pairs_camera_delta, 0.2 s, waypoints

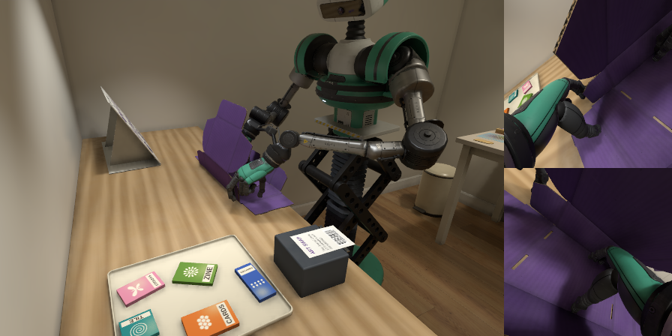R -58 13 1132, -2 92 39, -88 18 -45, 96, tips 15 -12 123, 21 105 125, 4 107 125, -12 107 121, -28 103 103. L -16 82 934, -9 85 52, 97 -4 24, 67, tips 15 -6 124, 23 -88 125, 6 -88 125, -10 -40 66, -22 -39 60. Base. Camera 475, 1 -92 -39

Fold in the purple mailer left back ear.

R: position x=+0 y=+5 z=+2 rotation rx=+0.4 ry=+0.1 rz=-0.9 thumb thumb_x=+0 thumb_y=+0 thumb_z=+0 index index_x=+0 index_y=+2 index_z=-1 middle middle_x=+0 middle_y=+0 middle_z=+1 ring ring_x=+0 ring_y=+0 ring_z=+0 little little_x=+0 little_y=+1 little_z=-1 | L: position x=-3 y=+1 z=+5 grip=-1 thumb thumb_x=+0 thumb_y=+0 thumb_z=+0 index index_x=+0 index_y=+0 index_z=+0 middle middle_x=+0 middle_y=+0 middle_z=+0 ring ring_x=+0 ring_y=+0 ring_z=+0 little little_x=+1 little_y=+0 little_z=+0 | base forward=+0 left=+0 turn_left=+0.0
